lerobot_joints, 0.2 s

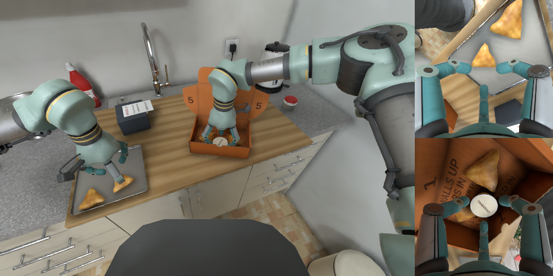R joints 107 14 -117 90 -95 80 53, 519 -47 74, 0 0 -100, -99 14 0, 62, tips 0 -39 147, 34 20 147, -34 20 147. L joints 74 59 -65 132 -136 130 126, 369 270 99, 0 0 -100, -21 98 0, 48, tips 0 32 133, 28 -16 133, -28 -16 133. Torso joints 402. Base. Head 0 47. Camera 107 2 527, 68 0 -73, 0 -100 0
{"right_j1.pos": 106.9, "right_j2.pos": 14.2, "right_j3.pos": -117.3, "right_j4.pos": 89.7, "right_j5.pos": -95.2, "right_j6.pos": 80.2, "right_j7.pos": 53.4, "right_grip.pos": 44, "right_thumb_x.pos": 0.0, "right_thumb_y.pos": -38.6, "right_thumb_z.pos": 146.6, "right_index_x.pos": 34.4, "right_index_y.pos": 19.9, "right_index_z.pos": 146.5, "right_middle_x.pos": -34.2, "right_middle_y.pos": 19.7, "right_middle_z.pos": 146.5, "left_j1.pos": 74.2, "left_j2.pos": 58.8, "left_j3.pos": -65.2, "left_j4.pos": 131.7, "left_j5.pos": -136.2, "left_j6.pos": 130.2, "left_j7.pos": 126.4, "left_grip.pos": 34, "left_thumb_x.pos": 0.0, "left_thumb_y.pos": 31.9, "left_thumb_z.pos": 132.7, "left_index_x.pos": 27.8, "left_index_y.pos": -16.4, "left_index_z.pos": 133.1, "left_middle_x.pos": -28.1, "left_middle_y.pos": -16.0, "left_middle_z.pos": 133.0, "t1.pos": 402.4, "forward.pos": 0.0, "left.pos": 0.0, "turn_left.pos": 0.0, "pan.pos": 0.0, "tilt.pos": 46.9}

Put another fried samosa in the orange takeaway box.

{"right_j1.pos": 112.0, "right_j2.pos": 15.5, "right_j3.pos": -115.9, "right_j4.pos": 90.4, "right_j5.pos": -92.7, "right_j6.pos": 84.3, "right_j7.pos": 49.7, "right_grip.pos": 44, "right_thumb_x.pos": 0.0, "right_thumb_y.pos": -38.7, "right_thumb_z.pos": 146.6, "right_index_x.pos": 34.2, "right_index_y.pos": 19.9, "right_index_z.pos": 146.5, "right_middle_x.pos": -33.9, "right_middle_y.pos": 19.4, "right_middle_z.pos": 146.4, "left_j1.pos": 74.2, "left_j2.pos": 58.8, "left_j3.pos": -65.2, "left_j4.pos": 131.7, "left_j5.pos": -136.2, "left_j6.pos": 130.2, "left_j7.pos": 126.4, "left_grip.pos": 34, "left_thumb_x.pos": 0.0, "left_thumb_y.pos": 31.1, "left_thumb_z.pos": 132.7, "left_index_x.pos": 27.8, "left_index_y.pos": -16.5, "left_index_z.pos": 133.1, "left_middle_x.pos": -27.8, "left_middle_y.pos": -16.1, "left_middle_z.pos": 133.4, "t1.pos": 402.5, "forward.pos": 0.0, "left.pos": 0.0, "turn_left.pos": 0.0, "pan.pos": -0.2, "tilt.pos": 46.9}
